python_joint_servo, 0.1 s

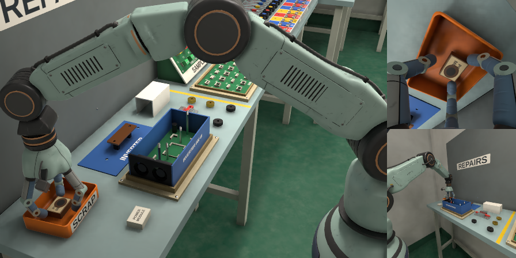R joints -22 40 66 -4 66 17, 544 233 27, -6 -1 -100, 99 12 -6, 56, tips 0 -36 146, 32 18 146, -31 18 146. Torso joints 148. Base. Camera 48 700 613, 33 -77 -54, -92 -39 0
arm.servo_j([-0.392, 0.704, 1.149, -0.065, 1.160, 0.299])
arm.gripper.move(0.056)
arm.move_thumb(0.000, -0.036, 0.146)
arm.move_index(0.032, 0.018, 0.146)
arm.move_middle(-0.031, 0.018, 0.146)
torso.move(0.148)
base.move(0.000, 0.000, 0.000)

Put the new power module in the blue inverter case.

arm.servo_j([-0.392, 0.699, 1.146, -0.065, 1.169, 0.299])
arm.move_index(0.031, 0.018, 0.146)
arm.move_middle(-0.031, 0.019, 0.146)
